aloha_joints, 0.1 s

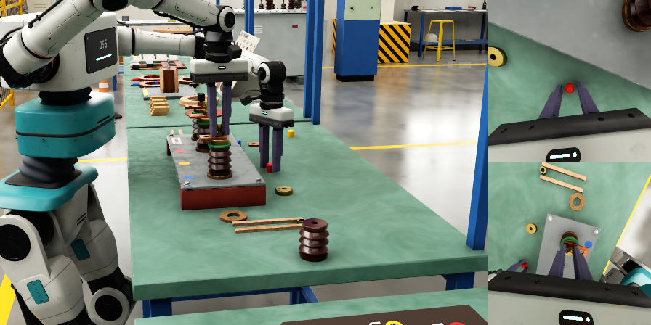R joints 126 18 -122 93 -55 73 122, 460 -81 173, 0 0 -100, -89 -46 0, 19. L joints 85 27 -95 73 -92 82 -83, 553 161 18, 0 0 -100, -77 64 0, 37. Torso joints 370. Base. Camera 761 -1531 532, -16 95 -28, 99 17 0
[1.488, 0.466, -1.653, 1.274, -1.607, 1.436, -1.452, 0.29, 2.196, 0.321, -2.126, 1.624, -0.965, 1.266, 2.129, 0.15, 0.370, 0.000, 0.000, 0.000]

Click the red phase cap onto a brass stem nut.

[1.484, 0.466, -1.655, 1.273, -1.610, 1.433, -1.452, 0.00, 2.197, 0.320, -2.127, 1.624, -0.964, 1.265, 2.136, 0.27, 0.370, 0.000, 0.000, 0.000]
